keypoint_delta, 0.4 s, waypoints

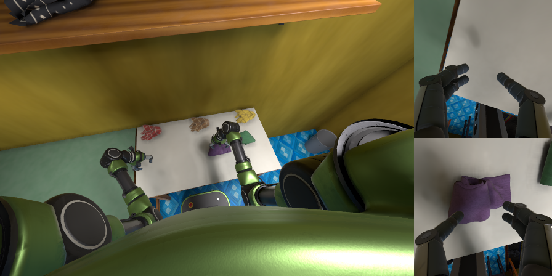R 87 866 376, 14 99 2, 98 -14 12, 69, tips 0 -44 145, 12 43 147, -12 42 147. L -384 840 244, 0 100 0, 85 0 53, 50, tips 0 34 145, 12 -33 146, -12 -33 146. Base. Head -11 63. Camera 945, 0 89 45, 100 0 0

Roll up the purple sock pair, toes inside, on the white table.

R467500495505503503513494498t500500500i500500500m500500500 L500500499503500505496500499t500500500i500500500m500500500 B500500500 E500500
